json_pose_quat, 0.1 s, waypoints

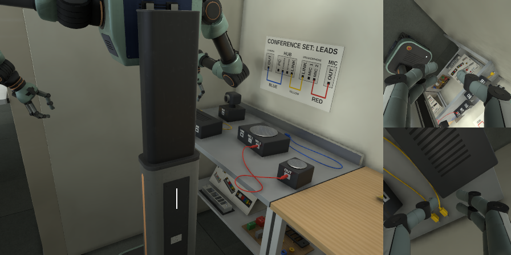R 406 -393 132, 0 0 -100, 46 89 0, 28, tips 0 -23 145, 12 22 147, -12 22 147. L 374 346 178, 13 -57 -81, 59 -62 52, 30, tips 0 24 146, 12 -23 147, -12 -23 147. Base. Camera -934 389 608, 80 -46 -39, -49 -87 3
{"right": {"position": [0.406, -0.393, 0.132], "rotation": [0.001, 0.236, 0.972, -0.002], "gripper": 0.028, "thumb": [0.000, -0.023, 0.145], "index": [0.012, 0.022, 0.147], "middle": [-0.012, 0.022, 0.147]}, "left": {"position": [0.374, 0.346, 0.178], "rotation": [0.303, 0.899, 0.315, -0.035], "gripper": 0.030, "thumb": [0.000, 0.024, 0.146], "index": [0.012, -0.023, 0.147], "middle": [-0.012, -0.023, 0.147]}, "base": [0.000, 0.000, 0.000]}

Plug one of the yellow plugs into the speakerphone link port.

{"right": {"position": [0.433, -0.408, 0.142], "rotation": [0.004, 0.172, 0.985, -0.005], "thumb": [0.000, -0.024, 0.145], "middle": [-0.012, 0.022, 0.146]}, "left": {"position": [0.375, 0.346, 0.178], "rotation": [0.302, 0.899, 0.315, -0.034], "gripper": 0.029}}
